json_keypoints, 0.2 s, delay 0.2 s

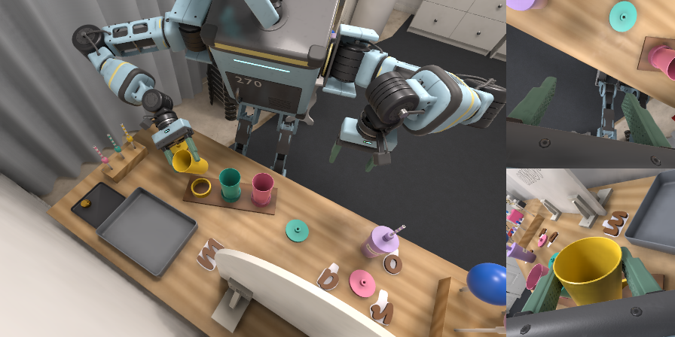R 451 -142 172, 64 66 -39, 48 -74 -47, 64. L 388 300 292, 0 1 -100, 0 -100 -1, 80. Base. Camera 814 147 814, -53 -12 -84, -28 96 4
{"right": {"points": [374.3, -221.9, 219.1, 430.5, -111.3, 191.5, 471.1, -173.4, 152.5]}, "left": {"points": [388.5, 299.7, 411.8, 388.2, 250.5, 291.5, 388.3, 350.3, 292.1]}, "base": [0.0, 0.0, 0.000]}

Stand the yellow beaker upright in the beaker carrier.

{"right": {"points": [373.5, -213.4, 201.3, 418.7, -97.7, 178.2, 472.9, -150.6, 155.0]}, "left": {"points": [388.6, 299.9, 411.6, 388.3, 250.7, 291.4, 388.3, 350.4, 291.9]}, "base": [0.1, 0.0, 0.000]}
